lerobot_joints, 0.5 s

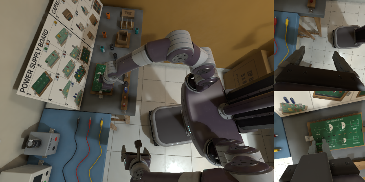R joints 4 37 6 87 -5 31 11, 593 -234 53, 33 -6 -94, -20 -98 0, 22. L joints 2 26 0 105 28 51 54, 467 125 92, 3 -36 -93, -96 24 -13, 94. Torso joints 583. Base. Camera 489 63 772, -10 -32 -94, -99 13 6
{"right_j1.pos": 3.8, "right_j2.pos": 36.5, "right_j3.pos": 5.6, "right_j4.pos": 87.0, "right_j5.pos": -4.6, "right_j6.pos": 31.4, "right_j7.pos": 11.2, "right_grip.pos": 23, "left_j1.pos": 2.4, "left_j2.pos": 26.4, "left_j3.pos": 0.4, "left_j4.pos": 104.8, "left_j5.pos": 27.9, "left_j6.pos": 50.7, "left_j7.pos": 53.8, "left_grip.pos": 100, "t1.pos": 583.2, "forward.pos": 0.0, "left.pos": 0.0, "turn_left.pos": 0.0}

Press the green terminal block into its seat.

{"right_j1.pos": 3.7, "right_j2.pos": 37.4, "right_j3.pos": 6.2, "right_j4.pos": 86.9, "right_j5.pos": -5.2, "right_j6.pos": 30.2, "right_j7.pos": 12.3, "right_grip.pos": 0, "left_j1.pos": 2.4, "left_j2.pos": 26.5, "left_j3.pos": 0.4, "left_j4.pos": 104.7, "left_j5.pos": 27.9, "left_j6.pos": 50.7, "left_j7.pos": 53.9, "left_grip.pos": 100, "t1.pos": 583.2, "forward.pos": 0.2, "left.pos": -0.1, "turn_left.pos": 0.0}
